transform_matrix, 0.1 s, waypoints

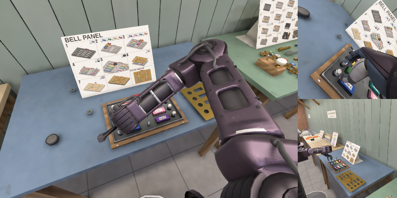R 432 -18 70, 0 0 -100, 99 17 0, 32, tips 13 17 104, 20 62 105, 5 62 106, -8 34 55, -18 33 50. Base. Camera 124 -30 565, 61 -24 -76, -36 -93 0
matrix: -0.171 0.985 0.003 0.432 0.985 0.171 0.001 -0.018 0.000 0.003 -1.000 0.070; gripper: 0.032; thumb: 0.013 0.017 0.104; index: 0.020 0.062 0.105; middle: 0.005 0.062 0.106; ring: -0.008 0.034 0.055; little: -0.018 0.033 0.050
base: 0.000 0.000 0.000

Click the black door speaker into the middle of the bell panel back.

matrix: -0.171 0.985 0.003 0.443 0.985 0.171 0.001 0.010 0.000 0.003 -1.000 0.070; gripper: 0.051; thumb: 0.013 0.004 0.104; index: 0.019 0.075 0.105; middle: 0.005 0.075 0.105; little: -0.017 0.033 0.050
